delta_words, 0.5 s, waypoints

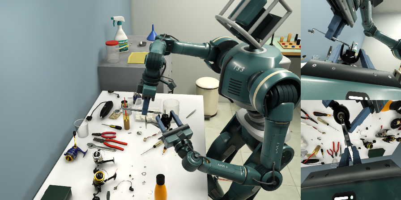R -36 573 934, -20 98 -6, 1 -6 -100, 12. L 46 600 932, -43 -43 80, 90 -9 43, 56. Base. Camera 1609, -1 49 87, 100 2 0

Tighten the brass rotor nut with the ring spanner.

R left 1 down 4 away 3 cw 2 tipright 1 close 12 L right 2 away 1 tipaway 0 close 9 B500500500
